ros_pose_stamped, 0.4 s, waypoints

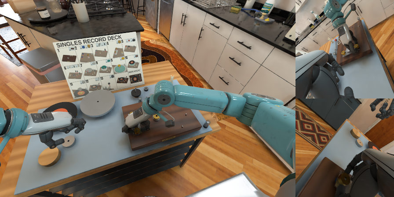R 402 -60 60, 0 -1 -100, 14 99 -1, 17, tips 17 24 106, 18 68 108, 6 44 70. L 387 151 174, 1 0 -100, -42 91 0, 19, tips 17 -23 106, 17 -70 108, 6 -44 74. Base. Head -18 49. Camera 143 -24 561, 63 -20 -75, -30 -95 0
right_pose: {position: {x: 0.4020, y: -0.0604, z: 0.0598}, orientation: {x: -0.068, y: -0.998, z: 0.007, w: 0.001}}
right_gripper: {position: 0.0167}
right_thumb: {thumb_x: 0.0175, thumb_y: 0.0243, thumb_z: 0.1064}
right_index: {index_x: 0.0181, index_y: 0.0683, index_z: 0.1080}
right_middle: {middle_x: 0.0064, middle_y: 0.0438, middle_z: 0.0700}
left_pose: {position: {x: 0.3870, y: 0.1514, z: 0.1736}, orientation: {x: -0.215, y: 0.977, z: 0.001, w: 0.003}}
left_gripper: {position: 0.0188}
left_thumb: {thumb_x: 0.0169, thumb_y: -0.0233, thumb_z: 0.1065}
left_index: {index_x: 0.0169, index_y: -0.0704, index_z: 0.1079}
left_middle: {middle_x: 0.0064, middle_y: -0.0437, middle_z: 0.0740}
base: {forward: 0.0000, left: 0.0000, turn_left: 0.000}
head: {pan: -0.310, tilt: 0.848}

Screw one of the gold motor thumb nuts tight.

right_pose: {position: {x: 0.4018, y: -0.0586, z: 0.0613}, orientation: {x: 0.288, y: -0.957, z: 0.004, w: 0.002}}
right_gripper: {position: 0.0103}
right_thumb: {thumb_x: 0.0175, thumb_y: 0.0290, thumb_z: 0.1064}
right_index: {index_x: 0.0179, index_y: 0.0640, index_z: 0.1080}
right_middle: {middle_x: 0.0064, middle_y: 0.0438, middle_z: 0.0743}
left_pose: {position: {x: 0.3868, y: 0.1517, z: 0.1737}, orientation: {x: -0.211, y: 0.977, z: 0.002, w: 0.003}}
left_gripper: {position: 0.0181}
left_thumb: {thumb_x: 0.0168, thumb_y: -0.0233, thumb_z: 0.1065}
left_index: {index_x: 0.0169, index_y: -0.0705, index_z: 0.1079}
left_middle: {middle_x: 0.0064, middle_y: -0.0437, middle_z: 0.0741}
base: {forward: 0.0000, left: 0.0007, turn_left: 0.000}
